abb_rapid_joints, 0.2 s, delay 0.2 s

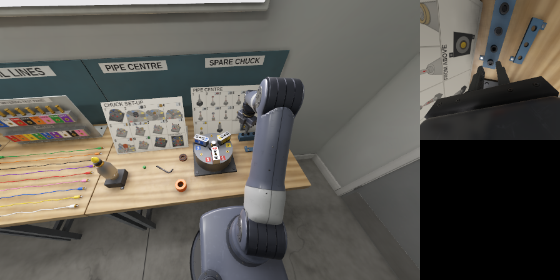R joints 12 49 68 0 63 46, 589 -111 86, -1 0 -100, -85 -53 0, 28. Torso joints 538. Base. Head -5 50. Camera 18 146 699, 64 -6 -77, -9 -100 0
MoveAbsJ [11.9,49.4,68.3,0.1,62.5,46.3], vmax, fine, tool0;
g_MoveTo 28.0;
Set_torso [538.1];
Set_base [0.0,0.0,0.0];
Set_head [-5.1,50.1];

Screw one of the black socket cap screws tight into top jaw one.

MoveAbsJ [11.8,50.2,68.8,0.1,61.4,46.5], vmax, fine, tool0;
Set_base [0.1,0.0,0.0];
